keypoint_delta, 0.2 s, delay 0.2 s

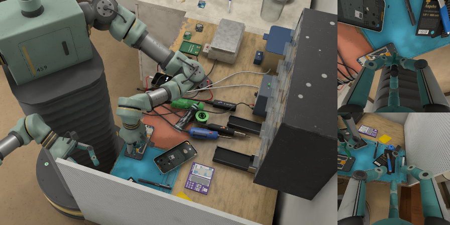R -250 1118 552, 78 50 -38, -51 15 -85, 36, tips 0 -26 146, 23 13 147, -22 12 146. L -110 1165 671, 0 100 0, -22 0 -97, 6, tips 0 14 146, 10 -5 147, -8 -3 146. Base. Camera 1259, 1 82 58, 100 -1 0

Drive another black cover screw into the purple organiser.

R500500500502500504498501496t500501500i499500499m500500500 L497503500545501490452500512t500466476i469523471m529522472 B500500500
